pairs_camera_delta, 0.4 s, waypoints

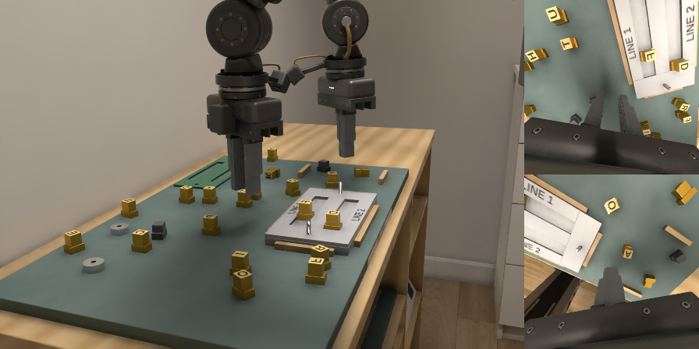R 143 -42 907, 6 96 26, -36 -22 91, 0. L -23 12 747, 2 96 28, 62 20 -76, 23. Base. Camera 307, -3 -96 -28

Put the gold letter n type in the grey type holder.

R: position x=+6 y=-6 z=+9 rotation rx=+0.3 ry=+2.3 rz=+1.1 grip=+1 | L: position x=+1 y=+0 z=+0 | base forward=+0 left=+0 turn_left=+0.0
